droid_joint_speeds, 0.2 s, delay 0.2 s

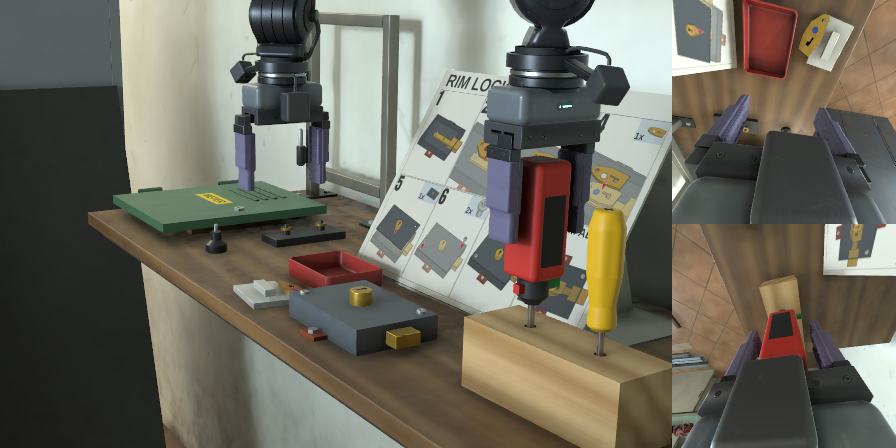R joints 83 33 -121 88 -55 -4 52, 477 -222 168, 0 0 -100, 100 5 0, 70. L joints 74 39 -114 87 -55 -11 48, 457 255 132, 0 0 -100, -100 -1 0, 94. Torso joints 709. Base. Camera -102 -873 367, 48 85 -23, 87 -49 1

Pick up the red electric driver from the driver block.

[0.00, -0.01, 0.00, -0.01, 0.00, 0.00, 0.00, 0.68, 0.00, 0.00, 0.00, 0.00, 0.00, 0.00, 0.00, 0.00, 0.000, 0.000, 0.000, 0.00]
